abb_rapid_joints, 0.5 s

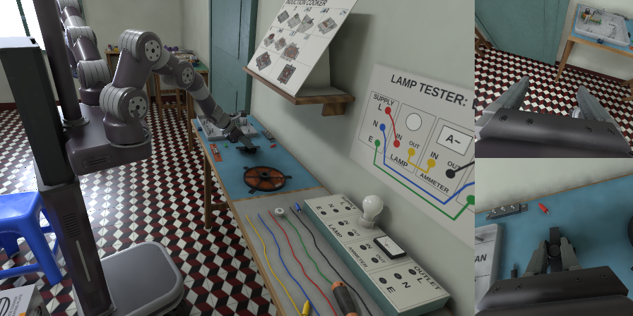R joints -20 28 83 32 86 -28 125, 594 -103 41, 69 -24 -68, -34 -94 -1, 28. L joints 92 46 -5 125 67 53 16, 215 505 141, 74 -13 -66, -19 -98 -2, 94. Torso joints 733. Base. Camera -139 -994 603, 53 70 -49, 81 -58 5
T_ROB_R: MoveAbsJ [-20.1,28.4,82.5,31.6,85.7,-27.7,125.1], vmax, fine, tool0;
T_ROB_R: g_MoveTo 28.3;
T_ROB_L: MoveAbsJ [91.9,46.2,-5.2,125.1,67.5,53.1,15.8], vmax, fine, tool0;
T_ROB_L: g_MoveTo 94.0;
Set_torso [733.2];
Set_base [0.0,0.0,0.0];

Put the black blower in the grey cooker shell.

T_ROB_R: MoveAbsJ [-20.1,20.2,80.6,39.4,90.0,-27.6,120.1], vmax, fine, tool0;
T_ROB_R: g_MoveTo 0.0;
